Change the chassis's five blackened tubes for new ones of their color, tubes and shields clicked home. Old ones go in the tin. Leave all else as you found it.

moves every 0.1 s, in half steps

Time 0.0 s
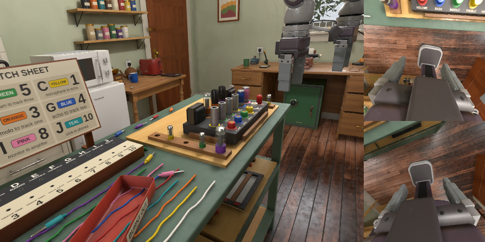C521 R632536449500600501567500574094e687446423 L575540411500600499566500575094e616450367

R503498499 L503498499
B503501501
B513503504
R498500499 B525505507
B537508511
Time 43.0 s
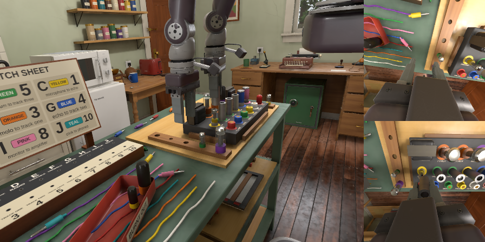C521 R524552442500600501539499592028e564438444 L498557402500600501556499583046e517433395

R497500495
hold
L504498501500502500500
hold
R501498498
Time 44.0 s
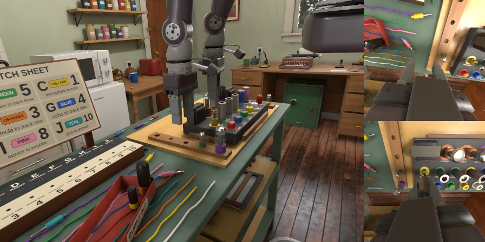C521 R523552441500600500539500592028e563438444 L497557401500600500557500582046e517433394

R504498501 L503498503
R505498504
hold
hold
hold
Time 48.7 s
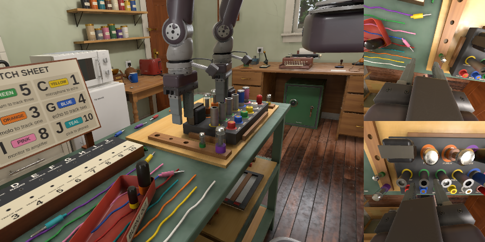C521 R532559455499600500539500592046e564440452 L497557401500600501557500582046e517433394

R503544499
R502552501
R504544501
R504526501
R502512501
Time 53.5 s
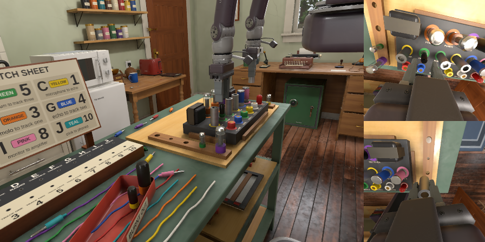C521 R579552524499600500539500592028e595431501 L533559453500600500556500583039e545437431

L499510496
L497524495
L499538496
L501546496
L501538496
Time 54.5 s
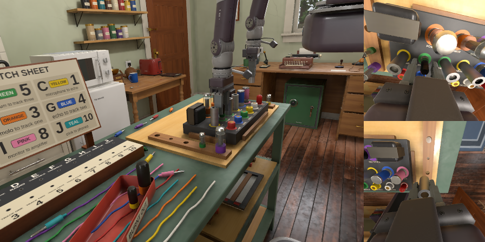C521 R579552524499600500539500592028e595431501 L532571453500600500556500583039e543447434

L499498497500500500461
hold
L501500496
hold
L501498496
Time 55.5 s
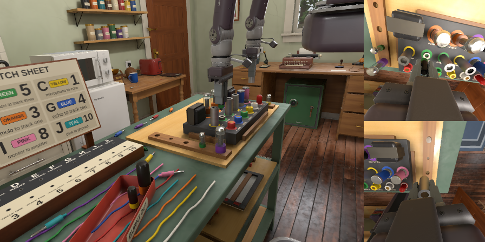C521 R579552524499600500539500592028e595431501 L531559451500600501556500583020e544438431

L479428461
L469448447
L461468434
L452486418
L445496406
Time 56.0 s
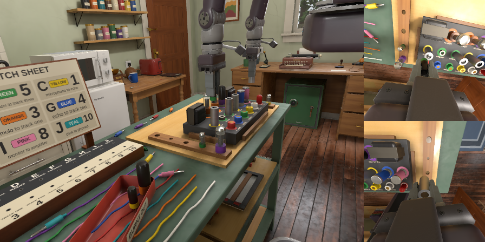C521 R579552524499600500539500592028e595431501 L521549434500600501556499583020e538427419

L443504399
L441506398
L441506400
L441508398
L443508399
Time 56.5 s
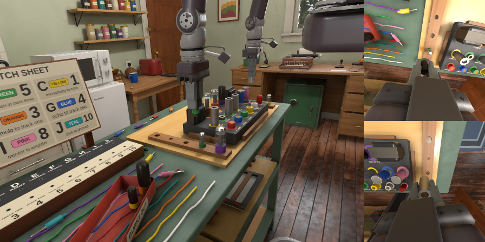C521 R579552524499600500539500592028e595431501 L505551408501600501556499583020e524427401

L443508399
L443508399
L441508400
L443508399
L443506401
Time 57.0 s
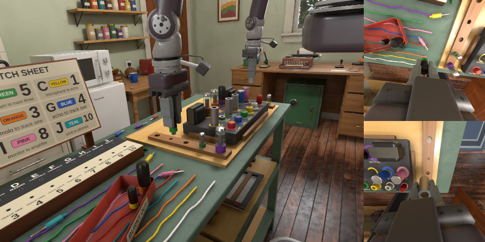C521 R579552524499600500539500592028e595431501 L489554382501600501556498583020e515431381

L443508401497498503500
L443508401
L443508401497500501500
L445510401
L445512401
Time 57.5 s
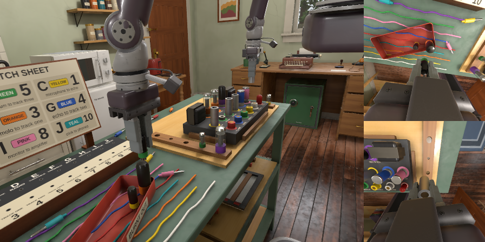C521 R579552524499600500539500592028e595431501 L474556357500600501556499583020e510439363

L446514404
L455512421
L469508443
L485504470
hold
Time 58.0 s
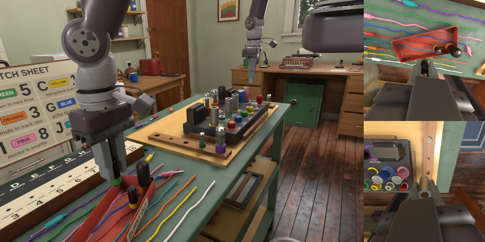C521 R579552524499600500539500592028e595431501 L464559341500600500556500583020e507448353

hold
hold
hold
hold
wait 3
L503498503
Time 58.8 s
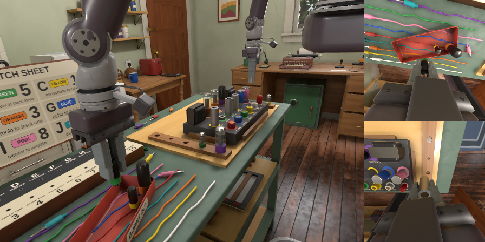C521 R579552524499600500539500592028e595431501 L464559342500600500556500583020e507448353

hold
hold
hold
L498508499
L496522499
L498540499
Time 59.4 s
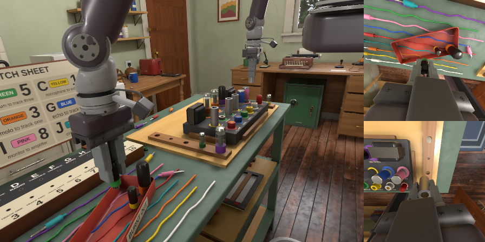C521 R579552524499600500539500592028e595431501 L464562342500600500556500583020e506451353

L501550498
L504556499
L504556501
Re501500498 L504556501e488548498
L502552501
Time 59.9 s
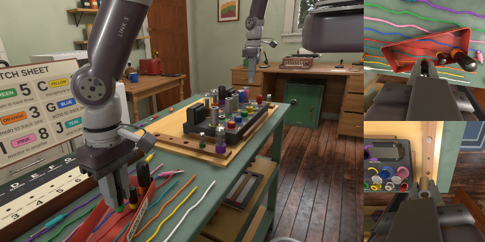C521 R579552524499600500539500592028e595431501 L464577342500600500556500583020e504464352

L503540499
L502526501
L504516501
L504508501500500500513
hold
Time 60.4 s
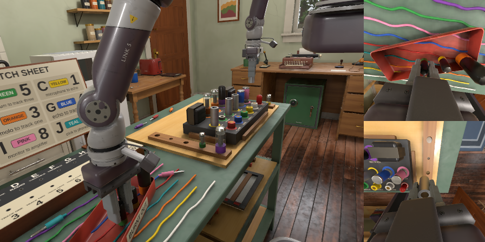C521 R579552524499600500539500592028e595432501 L464584342500600500556500583033e503471352

hold
hold
L502494501
L502472501
L502446501
L505428504
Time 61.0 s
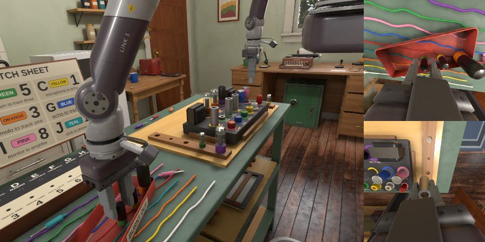C521 R579552524499600500539500592028e595432501 L464579342500600500556500583033e503466352

L511424512500500500506
L526438536
L540458562
L553474581
L559486589
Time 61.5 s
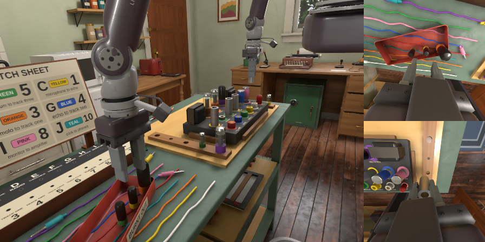C521 R579552524499600500539500592028e595432501 L471565354500600500556500583039e506448359

L561494594
L561498594
L562502592
L562504592
L561508594
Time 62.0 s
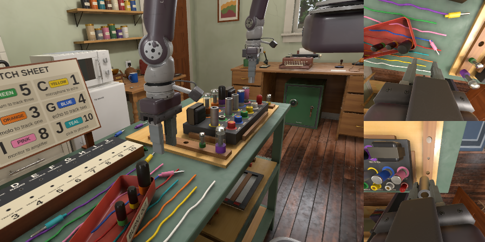C521 R579552524499600500539500592028e595432501 L487565378500600499556501583039e508442377

L561510594
L562512592
L562512592502500501500
L561512594
L559510589
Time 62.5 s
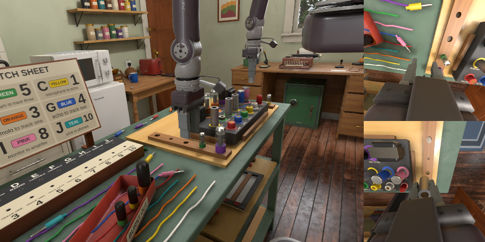C521 R579552524499600500539500592028e595431501 L503568403499600500556500583039e514443399

L547510573
L535506554
Re499502502 L518502529e522506522
Le514504503
hold
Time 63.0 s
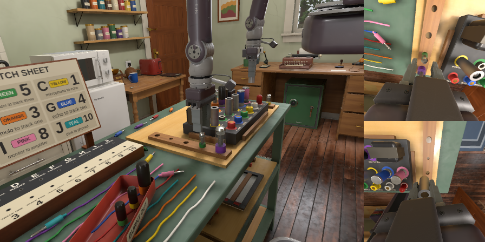C521 R579552524499600500539500592028e595432501 L511570415500600500556500583039e520444409

hold
hold
hold
hold
hold
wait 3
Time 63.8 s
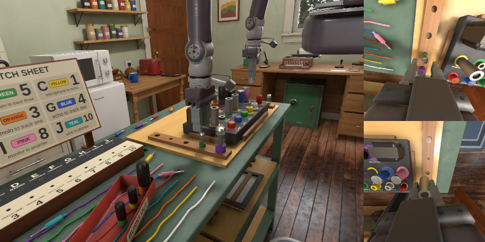C521 R579552524499600500539500592028e595431501 L511570415500600500556500583039e520444409

L499500497
hold
L501498496
hold
L503500499
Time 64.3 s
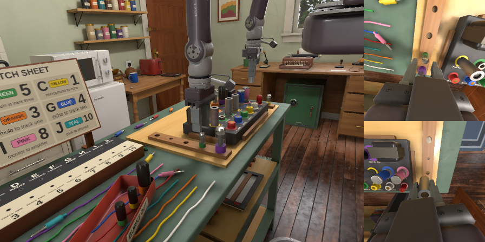C521 R579552524499600500539500592028e595431501 L510570415500600500556500583039e520444409

L502510501
L504524501
R501498498 L503538499
L503546499
L501538498
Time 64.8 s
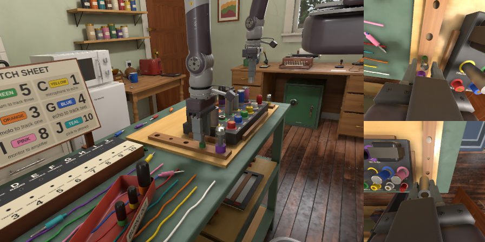C521 R579552524499600500539500592028e595431501 L511579415500600500556500583039e518452411

L501524498
L503512499
L503506499
Le522508484
Le522504484
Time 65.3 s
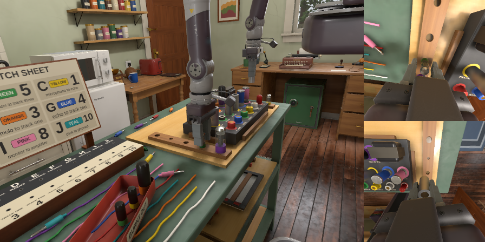C521 R579552524499600500539500592028e595431501 L511582415499600500556500583039e517456411

L501498498500500500461e522504484
Le525504483
Le525506483
L501500498
L501498498
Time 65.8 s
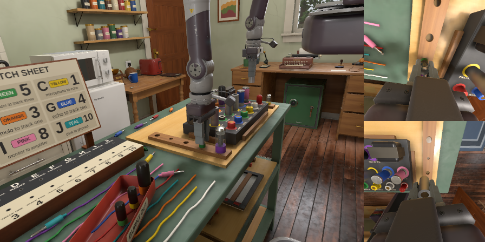C521 R579552524499600500539500592028e595431501 L511582415500600500556500583020e517456411

L501488498
L503474499
L508452509
L514432520
L523416537
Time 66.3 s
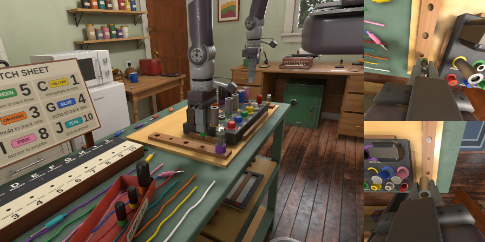C521 R579552524499600500539500592028e595431501 L513570418499600500556500583020e520446412

L530410550
L533414558
L534422562
L537440565
L541462567501500498500
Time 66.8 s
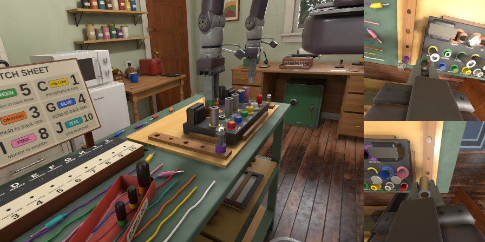C521 R579552524499600500539500592028e595431501 L522551434499600500556501583020e535428419

L540486568
L540508568
L537534561
L531552551
L524558535
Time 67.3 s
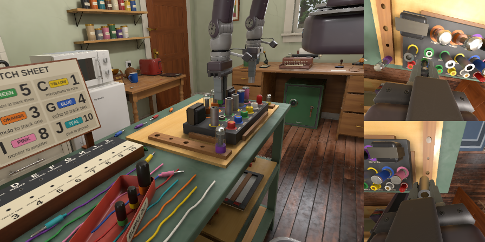C521 R579552524499600500539500592028e595431501 L531558450500600499556501583020e543434430

L516550522
L507528511
L502508501
L501500496
hold
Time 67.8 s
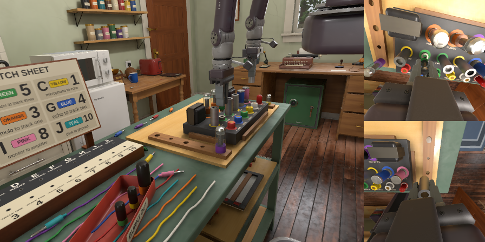C521 R579552524499600500539500592028e595431501 L532563453500600500556500583020e544440434

hold
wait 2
L503506499
L504514499
L503518499
L501520498
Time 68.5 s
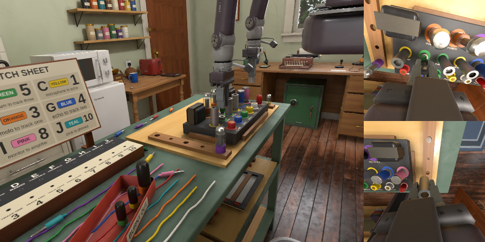C521 R579552524499600500539500592028e595431501 L533566453500600500556501583020e544443435

L501520498
L501518498
L501518496
L501518496
L501514496
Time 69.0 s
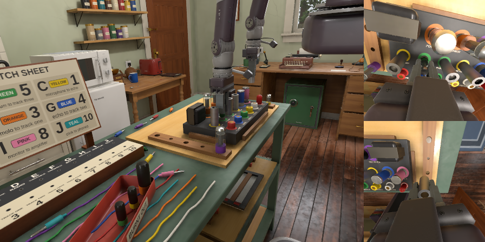C521 R579552524499600500539500592028e595431501 L533571453499600500556500583020e543447436

L503518497
hold
hold
hold
hold
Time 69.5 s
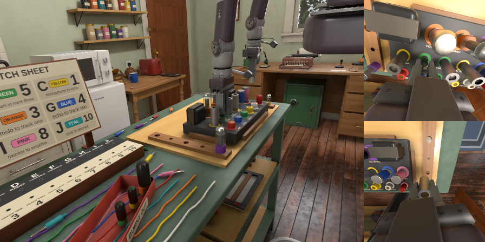C521 R579552524499600500539500592028e595432501 L533571453499600500556500583020e543447436

L501506496
L501496498
L501494498
hold
hold
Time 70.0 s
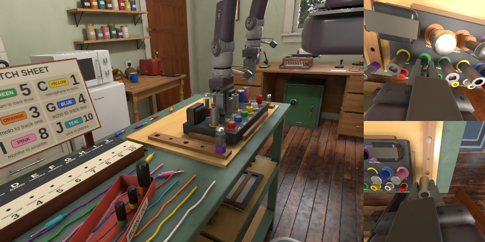C521 R579552524499600500539500592028e595431501 L533571453500600500556500583020e543447436

hold
L501494498500500500514
hold
hold
hold
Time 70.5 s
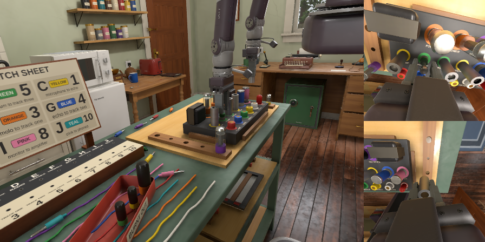C521 R579552524499600500539500592028e595431501 L533570453500600500556500583034e543447436

L501494496
L501472496
L501448498
L503432505
L504430514500500500512
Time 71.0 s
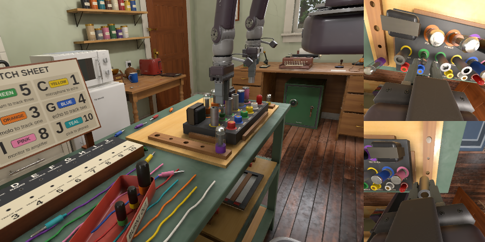C521 R579552524499600500539500592028e595431501 L533559454499600500556500583034e545438433

L507442542
L511460573
L515478594
L516490603
L517494607
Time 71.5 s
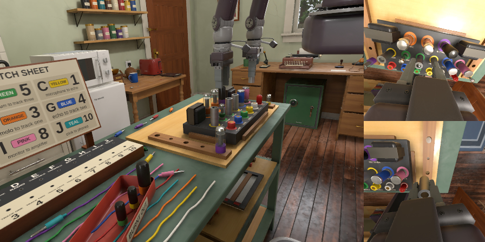C521 R579552524499600500539500592028e595431501 L536551477499600499556501583046e552437438

L516498603503500499500
L515500581
L511500556
L505498529
hold
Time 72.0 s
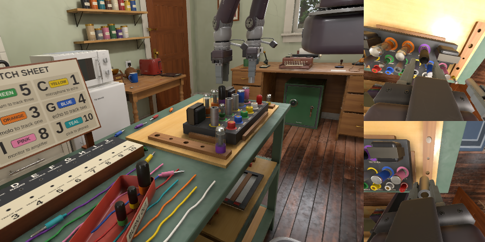C521 R579552524499600500539500592028e595431501 L539551493500600500556500583046e556447444

hold
hold
hold
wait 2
L499510497
L497524497
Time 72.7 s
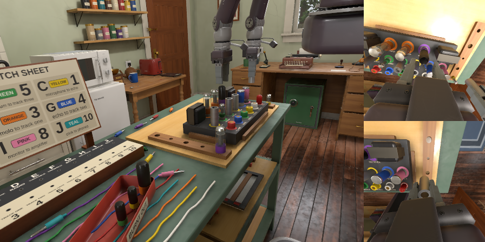C521 R579552524499600500539500592028e595431501 L539552493500600500556500583046e555448444

L499534497
L501538496
L501532496
L501524496
L501512498
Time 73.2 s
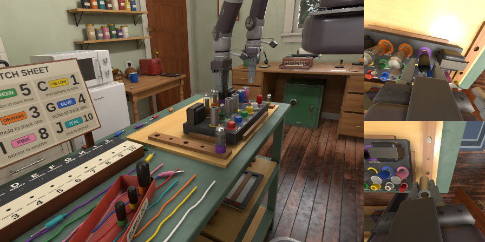C521 R579552524499600500539500592028e595431501 L539561493500600500556500583046e555456446

L501504498
hold
hold
L499498496500500500460
L499498496500500500460
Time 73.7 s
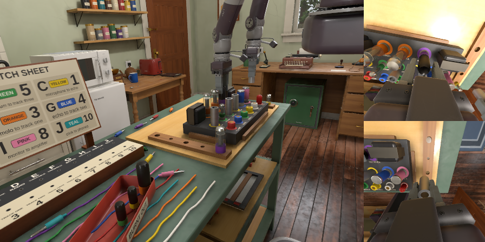C521 R579552524499600500539500592028e595431501 L539562493500600500556500583031e555456446

L501500498500500500469
hold
L501498498
L501488498
L499472496
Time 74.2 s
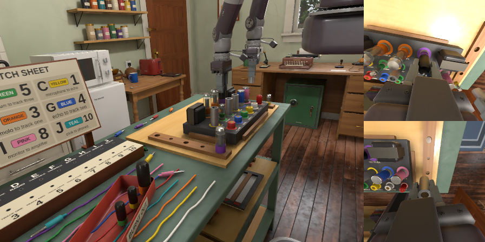C521 R579552524499600500539500592028e595431501 L538560493500600500556500583031e555456446

L498446493
L496422488
L491406482
R498496493 L487404475
R486492474 L480418464
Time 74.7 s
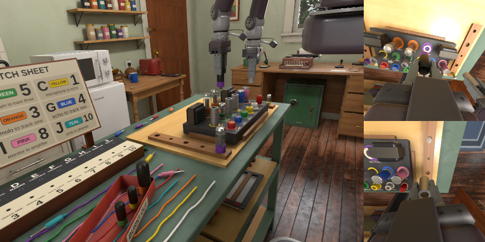C521 R578552523499600500539500592028e595431501 L536539489500600501556500583031e555439441

R472488452 L472438452
R457486428 L462460437
R445488412 L456480424
R441492406 L447492413
R441496406 L443496405
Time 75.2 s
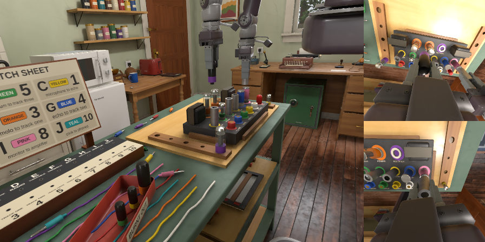C521 R565550503500600501539499592028e586428488 L524533471500600501556499583031e549426430

R441496406 L441498400
R440498404 L441500398
R440500404 L441504400499500502500
R439500406 L441508400
R441500406 L441512400
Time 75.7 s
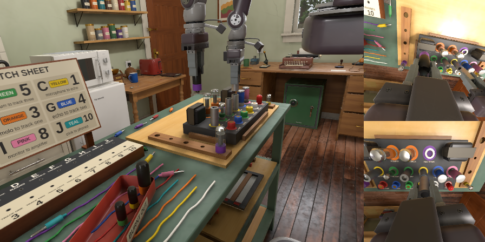C521 R548550478499600501539499592028e575429471 L508534445500600501556499583031e538420417

R441502404498500499500 L441514400
R441504406 L440514402
R442506409 L443514401
R453508425 L443514401
R467508447 L443514401
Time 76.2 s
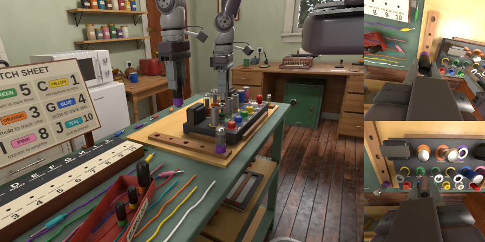C521 R533552456500600501539499592028e567433454 L492538419500600501556499583031e526422403

R484504473 L442514402
R496500492 L442514402
L442514402
L444514403
L442514402
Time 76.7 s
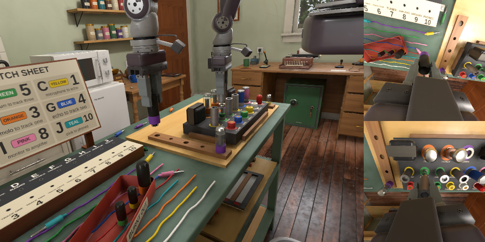C521 R532552454500600500539500592028e566435452 L476543393501600501556498583031e515427386

L442514402
L442518402
L446522408
L457524427497500503500
L470524450
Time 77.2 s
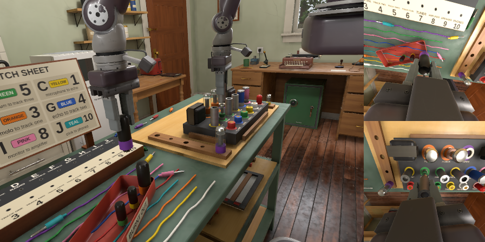C521 R531552454500600500539500592028e566435452 L462549371500600501556499583031e508437372

L486516474
hold
hold
hold
hold
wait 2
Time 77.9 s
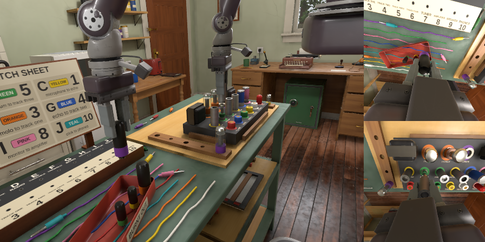C521 R532552454500600500539500592028e566435452 L461550369499600500556500583031e507440370

hold
R505498504 L503496503
hold
L504496501
hold
hold
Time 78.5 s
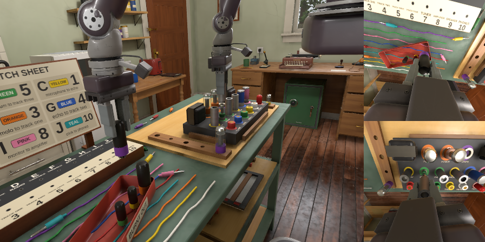C521 R532552454500600500539500592028e566435452 L461550369499600500556500583031e507440370

R504510501
R506524502 L504496501
R506540502
R504550501
R504554499
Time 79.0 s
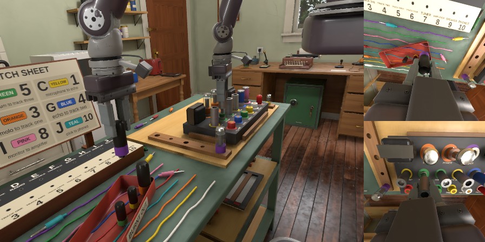C521 R532560455500600500539500592028e564441453 L461550369499600500556500583031e507440370

R504550499
R504544501
R504538501
R504538501
R504546501
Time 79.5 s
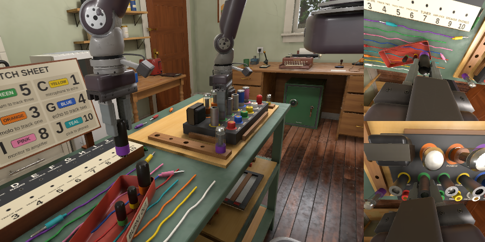C521 R532569454498600500539501592028e561449453 L462549369499600500556500583031e506440370

R504540501
hold
R508514503
hold
R506512502
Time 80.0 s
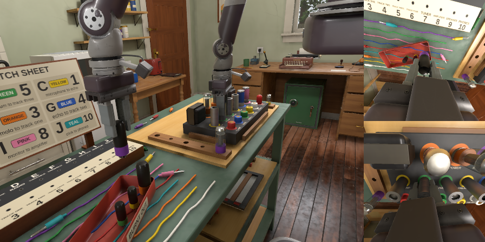C521 R532572454499600500539500592028e560452453 L461550369499600500556500583031e507440370

R504504501
R504496499
R504494499
hold
hold
